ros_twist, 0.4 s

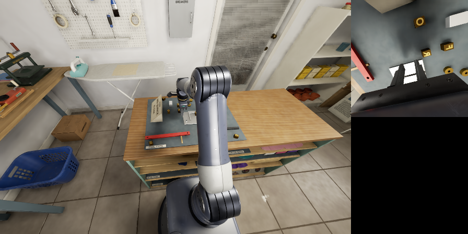R 580 38 61, 0 0 -100, 100 -2 0, 28. Base. Head -6 49. Camera 20 145 655, 66 -7 -75, -11 -99 0

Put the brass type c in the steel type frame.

twist: {linear: {x: -0.001, y: 0.003, z: 0.001}, angular: {x: 0.00, y: 0.00, z: 0.00}}
gripper: {position: 0.028}
cmd_vel: {linear: {x: -0.011, y: 0.223}, angular: {z: 0.001}}
head: {pan: 0.00, tilt: 0.00}
